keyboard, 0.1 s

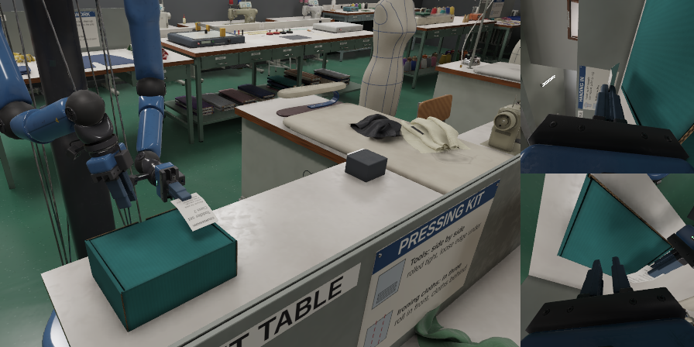R -295 484 785, 27 96 -4, 12 1 99, 20. L -181 539 887, 62 6 -78, -4 100 4, 0. Base. Camera 724, 1 46 89, 100 -3 0

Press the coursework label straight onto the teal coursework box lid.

R> d7 f2 s2 i1 e4 j1 L> a6 f1 s4 x1
